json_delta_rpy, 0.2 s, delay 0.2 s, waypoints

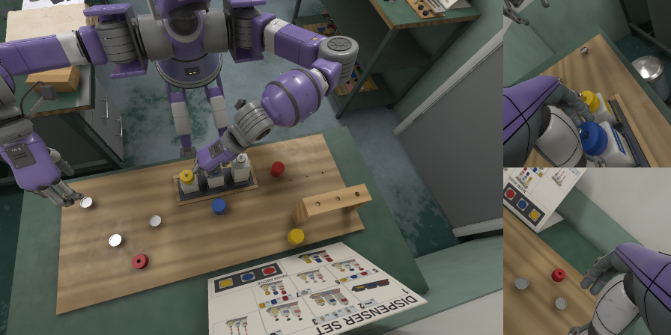R 487 -317 239, 0 0 -100, 99 17 0, 51, tips 14 14 124, 24 79 125, 7 80 125, -10 40 66. L 467 1 136, -1 2 -100, -9 100 2, 46, tips 15 -16 125, 24 -77 125, 6 -78 126, -10 -40 66. Base. Camera 767 -14 766, -39 17 -90, 26 96 7

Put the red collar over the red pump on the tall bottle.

{"right": {"position": {"x": 0.0, "y": -0.3, "z": 0.0}, "grip": 0.54, "thumb": {"thumb_x": -0.4, "thumb_y": -0.7, "thumb_z": 0.0}, "index": {"index_x": 0.0, "index_y": 0.1, "index_z": 0.0}, "ring": {"ring_x": 0.0, "ring_y": -0.1, "ring_z": -0.3}}, "left": {"position": {"x": -1.6, "y": -0.8, "z": 0.2}, "rotation": {"roll": -0.5, "pitch": -0.9, "yaw": 38.4}, "thumb": {"thumb_x": 0.0, "thumb_y": 0.8, "thumb_z": 0.0}, "index": {"index_x": 0.0, "index_y": 0.1, "index_z": 0.0}, "middle": {"middle_x": 0.0, "middle_y": -0.5, "middle_z": 0.0}, "ring": {"ring_x": 0.0, "ring_y": -0.2, "ring_z": -0.3}}, "base": {"forward": 0.0, "left": 0.4, "turn_left": 0.0}}
